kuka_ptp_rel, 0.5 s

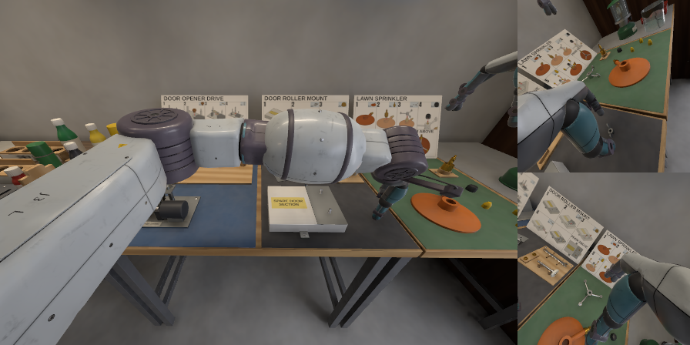R joints 105 78 -32 92 -100 91 -172, 683 -629 304, 0 0 -100, 100 0 0, 119, tips 21 -14 152, 30 130 154, 6 130 155. L joints 129 -4 -92 95 60 -63 58, 604 -406 51, 2 -3 -100, -65 76 -4, 38, tips 21 -18 153, 22 -98 155, 9 -54 93. Torso joints 283. Base. Head -5 34. Camera 265 -7 428, 82 -6 -57, -8 -100 0

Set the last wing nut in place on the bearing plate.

L: PTP_REL {A1 -1.43, A2 -0.09, A3 -0.90, A4 -0.35, A5 -1.57, A6 0.67, A7 0.19}
L: GRIP(29.5)
L: SET_thumb({thumb_x 0.1, thumb_y -5.9, thumb_z 0.0})
L: SET_index({index_x 0.2, index_y 4.5, index_z 0.1})
